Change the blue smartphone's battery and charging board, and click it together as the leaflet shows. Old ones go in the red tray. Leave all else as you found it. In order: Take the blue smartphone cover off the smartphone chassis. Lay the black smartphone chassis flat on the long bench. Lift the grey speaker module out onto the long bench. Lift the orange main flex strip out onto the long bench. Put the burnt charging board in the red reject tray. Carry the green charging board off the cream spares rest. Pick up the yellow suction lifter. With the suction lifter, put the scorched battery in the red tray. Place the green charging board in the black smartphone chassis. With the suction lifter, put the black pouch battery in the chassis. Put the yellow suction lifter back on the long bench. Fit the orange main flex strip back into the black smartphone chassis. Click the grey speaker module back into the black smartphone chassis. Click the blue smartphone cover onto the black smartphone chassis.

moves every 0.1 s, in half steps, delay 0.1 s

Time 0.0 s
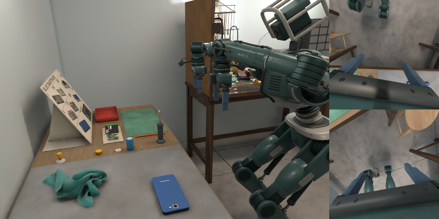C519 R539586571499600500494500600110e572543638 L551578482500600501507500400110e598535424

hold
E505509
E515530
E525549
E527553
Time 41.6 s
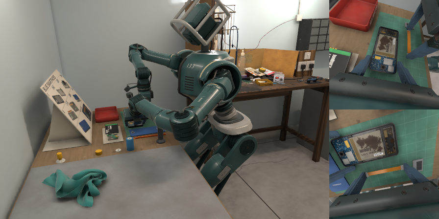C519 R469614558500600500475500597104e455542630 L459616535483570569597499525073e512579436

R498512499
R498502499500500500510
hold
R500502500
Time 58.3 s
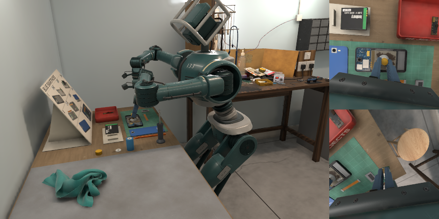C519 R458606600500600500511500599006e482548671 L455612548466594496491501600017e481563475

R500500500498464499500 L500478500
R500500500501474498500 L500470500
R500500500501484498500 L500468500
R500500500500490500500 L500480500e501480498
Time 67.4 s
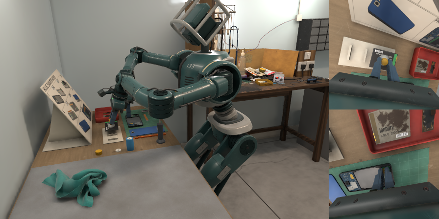C519 R446616560498600495475504597006e455546635 L434606518463592508474481595017e494565450

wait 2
L500500500
hold
R498500499
R498488499
R500476500
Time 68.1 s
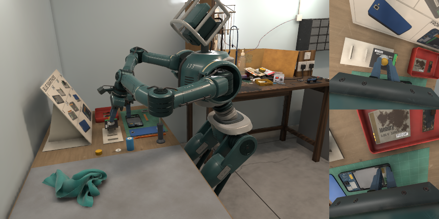C519 R446616560498600495475504597013e455546635 L434604518463592508474481595017e494563450

R500470500
R500474500
R500486500
hold
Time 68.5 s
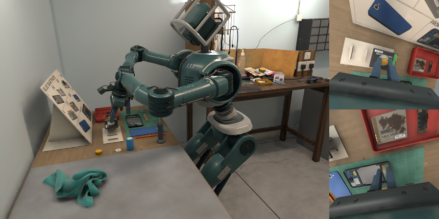C519 R446610560498600495475504597013e456543636 L434604518463592508474481595017e494563450

hold
R500500500
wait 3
R506496519502500501540e508490518 L501500503500506500500
R515492542502500501540 L502500505500512500500
R525490565503500499540 L504498508500518500500
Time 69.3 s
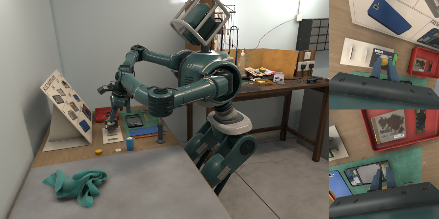C519 R447609561498600496475504597015e457542637 L434604519463592509476481595017e494563450

R533488585503500497540 L505498510497524501500
R537486597503500497540 L507500515497538501500
R536484599503500499540 L509500521497550501500
R533486589504500500540e563506578 L513500524497556501500
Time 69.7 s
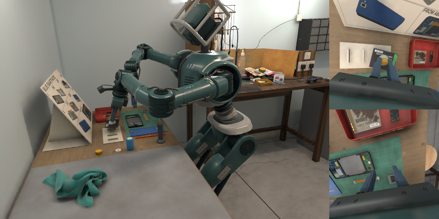C519 R454607579499600497475502597051e466543654 L435604521465592515496483598017e494564450

R529488577505500498540 L514500524495558502500
R520490554503500497540 L513500522495560502500
R511494534503500499532 L514500524497560503500
R505498515 L515500523497560501500
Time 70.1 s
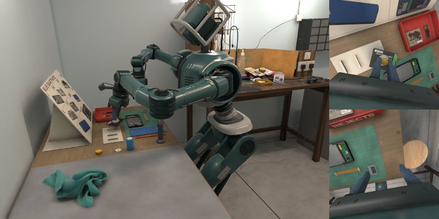C519 R460604595500600499475501597087e479546668 L438604526473593526539486591017e494565450

L516500521496560500500
R500500500 L516500521495560502500
L515500523497560503500
L515500523497560503500
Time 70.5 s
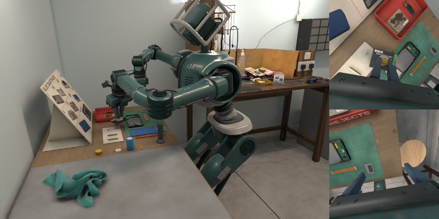C519 R461604597500600500475500597110e480546670 L441604531486593534576488564017e493566452

L516502521495560502500
L517502519497560503500
L515500518499562502500
L515500518501560503500
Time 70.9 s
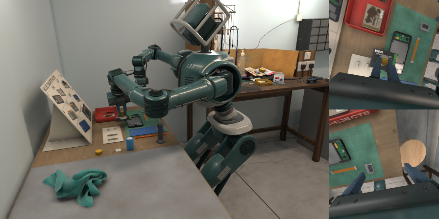C519 R461604597500600500475500597110e480546670 L445605536500594535597491523017e489566457

L516500521502560505500
L514500520502560505500
L515498518500560504500
L515500518500560504500
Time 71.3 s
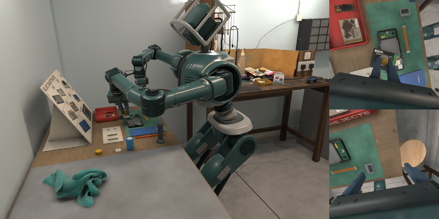C519 R461604597500600500475500597110e480546670 L448605539512593533598494482017e486567463

L515500518501560503500
L515500516501560503500
L513500516500560504500
L513502516502558505500
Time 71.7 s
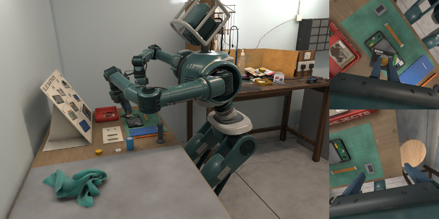C519 R461604597500600500475500597110e480546670 L452604544525594525576497435017e482567471

L512504515501554503500
L510504512501548503500
L507506511501540503500
L506514507501528503500
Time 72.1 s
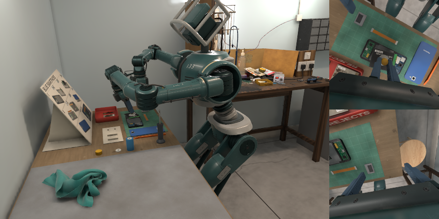C519 R461604597500600500475500597110e480546670 L454605547531594515547499412017e480566478

L503518503499518502500
L501512503
L501504503500502500500
hold
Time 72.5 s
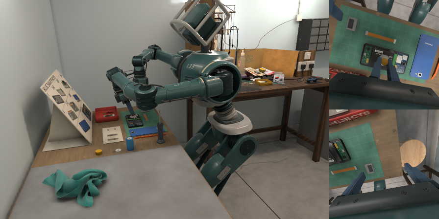C519 R461604597500600500475500597110e480546670 L455608548532594510529500404017e479567481

hold
hold
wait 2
Le499482497
Le501468492
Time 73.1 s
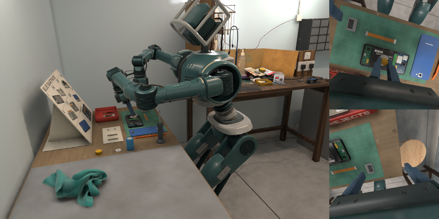C519 R461604597500600500475500597110e480546670 L456608548532594510529500404017e479567481

Le500458494
Re500498500 Le501452496
Le500460500
hold
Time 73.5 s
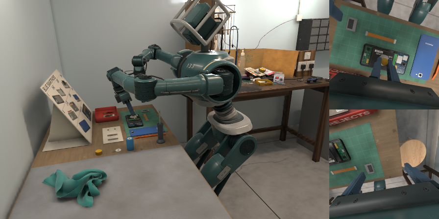C519 R461604597500600500475500597110e480546670 L456608548531594510529500404017e479558480

hold
hold
hold
L500506500502502505500
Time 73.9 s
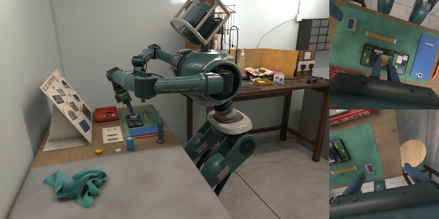C519 R461604597500600500475500597110e480545670 L455608548532594510529500404017e479556480

L502510501505502508500
L502512501
L500510500
L500506500502500501500
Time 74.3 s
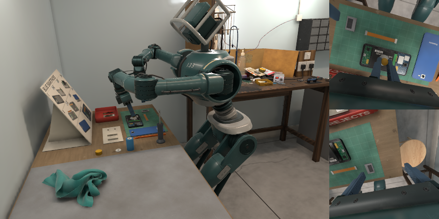C519 R461604597500600500475500597110e480545670 L456610548528595512528504404017e480557477

L503502499
hold
L503500499
L503500499499500497500
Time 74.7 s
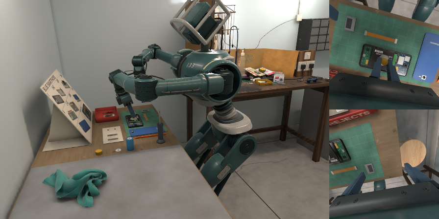C519 R461604597500600500475500597110e480545670 L456611548528595513528505404017e480558477

L501502498498500495500
L498504499498500495500
L499506502498500495500
L499504502498500495500
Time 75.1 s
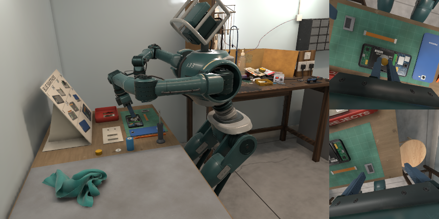C519 R461604597500600500475500597110e480545670 L456611548530595511528503404017e480558478

L499506502498500495500
L500510500
L500512500
L501512498508500503500
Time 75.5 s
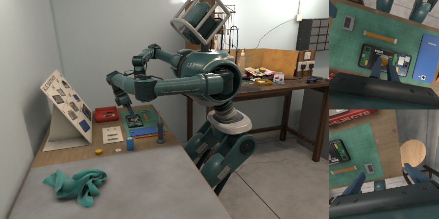C519 R461604597500600500475500597110e480545670 L456612548534594510528500404017e479559480

L501512498513500505500
L501510496517500506500
L501510496521500508500
L502510494521500508500
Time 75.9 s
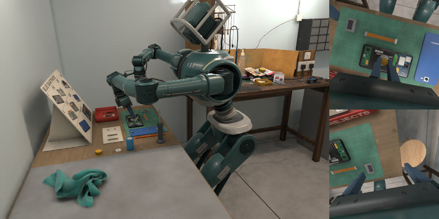C519 R461604597500600500475500597110e480545670 L456612548531593519528511405017e480560475

L502510494521500508500
L502510494521500508500
L502508494521500508500
L502510494517500506500
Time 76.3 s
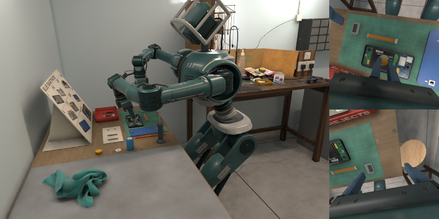C519 R461604597500600500475500597110e480545670 L456611547527591533527525407017e484564467

L501508496513500505500
L501500496
L501490498
L500484500492500497500
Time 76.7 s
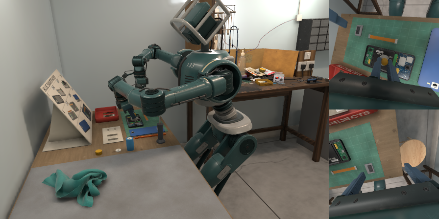C519 R461604597500600500475500597110e480545670 L457611546524587542527536410017e487567462

L499484504487500495500
L498490506477500494500
L498492506469500491500
L498492506467500490500
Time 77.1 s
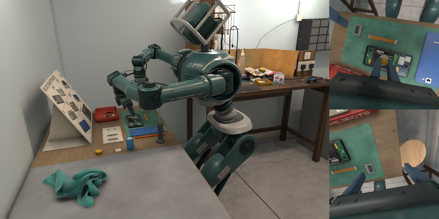C519 R461604597500600500475500597110e480545670 L456608547528591529528522406017e484562467

L498494506471500492500
L499494504479500494500
L499498502486500497500
L499498502494500498500
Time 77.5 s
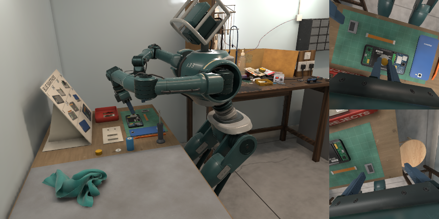C519 R461604597500600500475500597110e480545670 L456607548533594511528502404017e480557478

hold
hold
hold
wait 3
R505504481 L500500494500494500500
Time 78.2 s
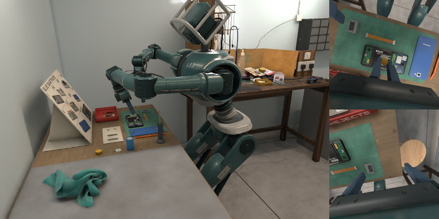C519 R461604597500600500475500597110e480545670 L456606548534594510528500404017e479556480

R509508459 L500500487500486500500
R514510433 L498500478500476500500
R519514413 L494500470500466500500
R523518402e431476402 L492498459500454500500e521492442
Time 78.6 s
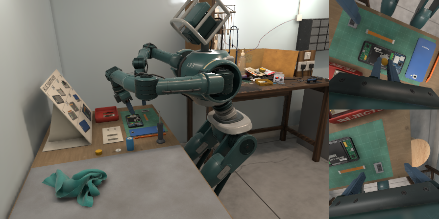C519 R463606586500600500475500597110e472543662 L456606545532594514542500409017e480556476

R521516401e441478395 L491496450500442500500e529490432
R520516410e452488399 L491496443500436500500e538494426
R518514421e464494412 L488498440500434500500e543496429
R512508445 L488496440500434500500e544496433
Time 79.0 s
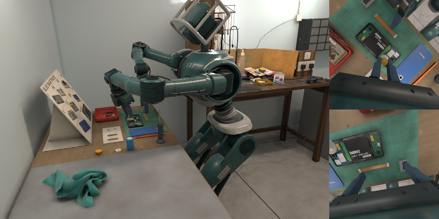C519 R468609565500600501475499597110e459539640 L453606533522594526577500436017e487555461

R506504466 L489496438500432500500e550494433
R504502484 L487496438500432500500e549492441
L485498437500432500500e549492448
L485498437500432500500e549488454
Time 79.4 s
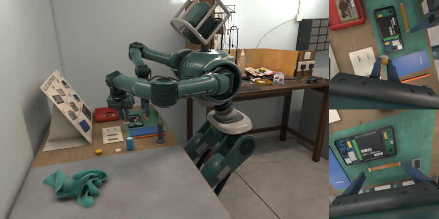C519 R469610558500600500475500597110e455538630 L450605519506594534599500484017e497553447

L483498436500432500500
L481498436500432500500
L479498437500434500500
L477500436500434500500
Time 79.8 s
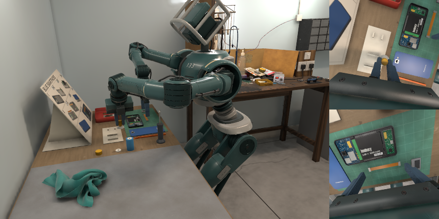C519 R469610558500600500475500597110e455539630 L446605505488594532593500536017e507551437

L477500436500432500500
L477498434500432500500
L477500434500432500500
L475500433500432500500e515486493
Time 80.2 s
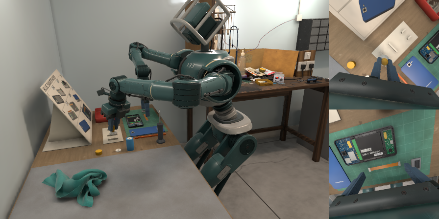C519 R469610558500600500475500597110e455538630 L441605493475594523568500573017e514550433

L475500433500432500500
L474500431500432500500
L472500430500434500500
L465498438500442500500
